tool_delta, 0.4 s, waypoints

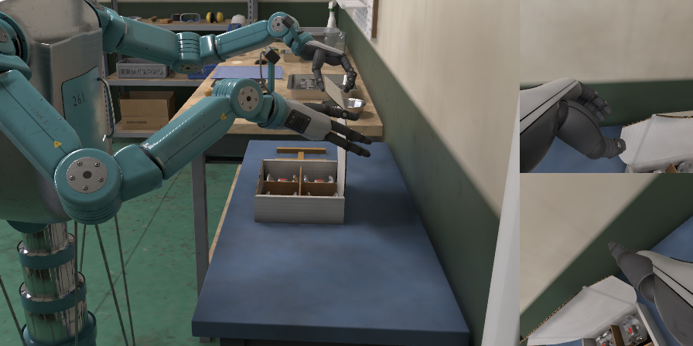R 123 286 1089, 37 19 91, 80 44 -41, 30, tips 55 104 74, 26 144 97, 4 153 102. L 181 287 1400, 9 71 -69, -100 3 -9, 42, tips 15 -19 124, 21 -75 125, 4 -75 125. Base. Camera 1400, 0 34 94, 100 1 0

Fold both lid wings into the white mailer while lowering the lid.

R493480520501502501501t500500500i500500500m500500500 L499500555500500500501t500500500i500500500m500500500 B500500500
